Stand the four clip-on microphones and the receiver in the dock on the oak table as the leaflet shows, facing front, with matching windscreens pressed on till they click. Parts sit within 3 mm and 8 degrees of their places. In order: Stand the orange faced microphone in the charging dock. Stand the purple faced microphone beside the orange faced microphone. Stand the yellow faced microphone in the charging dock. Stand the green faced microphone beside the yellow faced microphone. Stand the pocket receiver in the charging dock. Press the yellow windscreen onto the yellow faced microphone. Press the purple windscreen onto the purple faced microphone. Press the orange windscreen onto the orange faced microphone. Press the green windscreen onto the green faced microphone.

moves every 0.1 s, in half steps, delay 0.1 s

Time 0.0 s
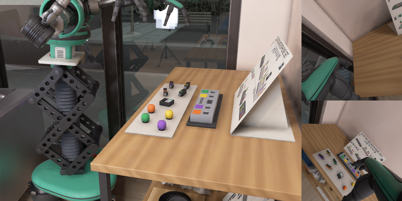C520 R477531557500600499600500505096t515488623i521606624m504606625r487607622l472604602e393541545 L530550667500600500400500495096t515512623i521394624m504394625r487393622l472396602e461520738

hold
B501497498
B504490494
B508479488
B511468481
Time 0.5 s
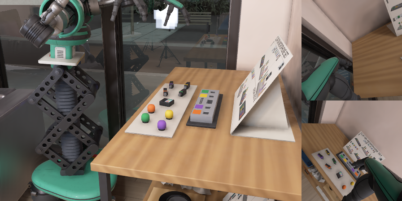C520 R476530553500600498600500503096t515488623i521606624m504606625r487607622l472604602e392541541 L531549662501600499400500497096t515512623i521394624m504394625r487393622l472396602e464520732

B514458475
B517450471
B520443467
R499500498 B521438463
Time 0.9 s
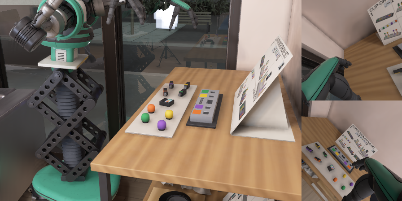C520 R474531526500600499600500495096t515488623i521606624m504606625r487607622l472604602e389541522 L538550630500600500400500504096t515512623i521394624m504394625r487393622l472396602e476520707

B522435461
B522433460
B522433460
B522435461
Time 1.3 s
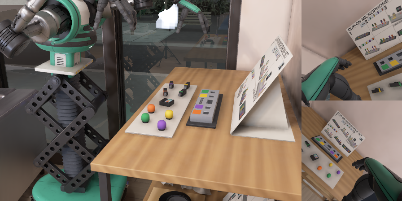C520 R467531489500600499599500484096t515488623i521606624m504606625r487607622l472604602e382541495 L542550586500600500401500516096t515512623i521394624m504394625r487393622l472396602e489520669

B521439464
B519445468
B516453473
L498496507 B513462477
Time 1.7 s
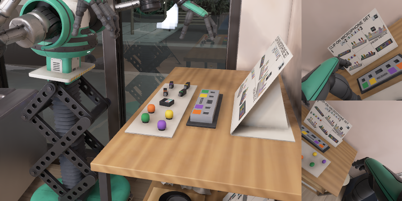C520 R458532459500600500597500475096t515488623i521606624m504606625r487607622l472604602e374541474 L542550549500600500403500525096t515512623i521394624m504394625r487393622l472396602e496520637

B510472483
B506483490
hold
hold
